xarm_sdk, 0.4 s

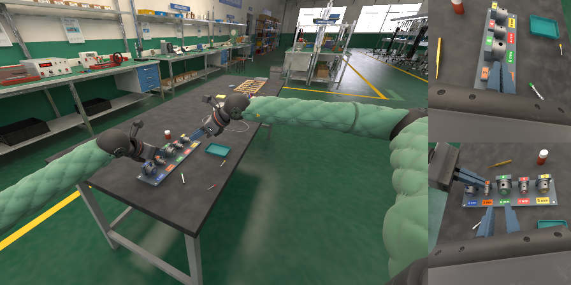R 727 -200 147, 46 60 -65, 79 -61 0, 20. L 766 -63 78, 47 -61 -63, -79 -61 0, 3. Camera 144 -37 493, 78 -33 -53, -39 -92 0
right.set_servo_cartesian([726.7, -199.8, 146.5, 179.9, -49.6, 52.5])
right.set_gripper_position(156)
left.set_servo_cartesian([766.1, -62.7, 78.1, -179.9, -50.6, -52.4])
left.set_gripper_position(20)

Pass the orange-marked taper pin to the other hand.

right.set_servo_cartesian([726.4, -199.4, 146.1, 179.9, -49.5, 52.5])
left.set_servo_cartesian([766.6, -62.5, 73.4, -179.9, -50.5, -52.3])
left.set_gripper_position(0)
